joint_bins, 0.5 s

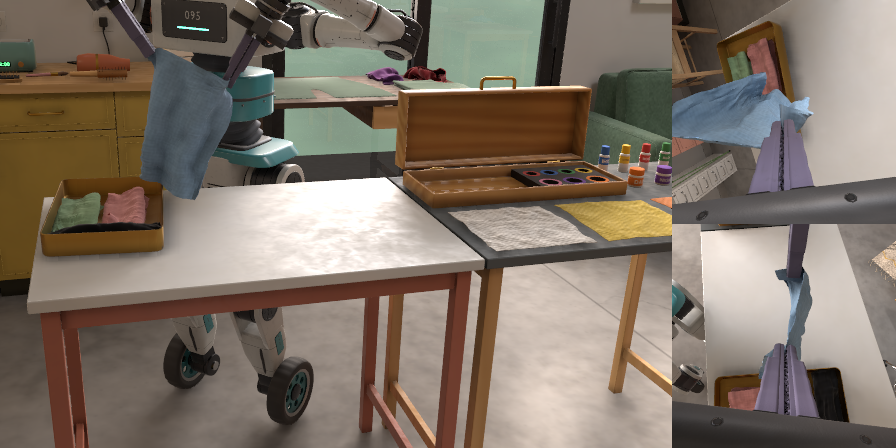R joints 110 0 -86 51 -46 90 -60, 459 122 383, -27 48 -84, 88 47 -1, 2. L joints 76 84 -46 123 114 -87 -100, 380 272 324, 27 -42 -87, -52 69 -50, 2. Torso joints 386. Base. Camera 1747 1252 618, -83 -43 -35, -47 88 3

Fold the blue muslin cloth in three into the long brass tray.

131 128 127 129 127 129 130 0 125 128 127 130 125 133 116 2 128 128 128 128
